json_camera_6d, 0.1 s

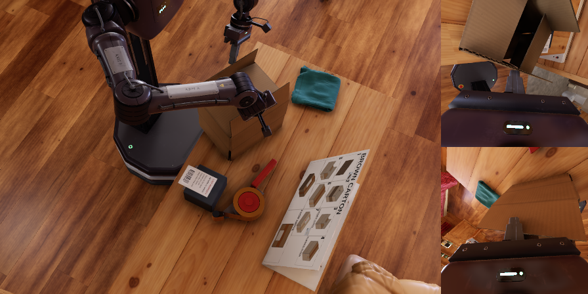R 131 -125 1537, 22 -2 98, -85 49 20, 0. L 40 -291 1614, -19 81 55, -43 44 -79, 0. Base. Camera 1624, 0 -42 -91
{"right": {"position": [0.131, -0.125, 1.537], "rotation": [0.477, 0.874, -0.092, -0.851, 0.486, 0.200], "gripper": 0.000}, "left": {"position": [0.040, -0.291, 1.614], "rotation": [0.882, 0.388, -0.268, -0.432, 0.437, -0.789], "gripper": 0.000}, "base": [0.000, 0.000, 0.000]}

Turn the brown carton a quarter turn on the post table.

{"right": {"position": [0.119, -0.123, 1.536], "rotation": [0.348, 0.933, -0.095, -0.914, 0.360, 0.188], "gripper": 0.000}, "left": {"position": [0.057, -0.296, 1.616], "rotation": [0.886, 0.382, -0.264, -0.427, 0.446, -0.787], "gripper": 0.001}, "base": [0.000, 0.000, 0.000]}
